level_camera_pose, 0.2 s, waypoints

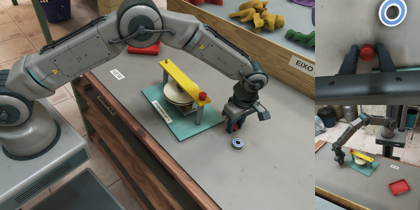R 268 639 536, 0 100 0, -88 0 -48, 32. Base. Camera 661, 0 70 71, 100 0 0
R567660384500600500412500452032 B500500500

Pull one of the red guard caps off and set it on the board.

R567661384501600500412501452038
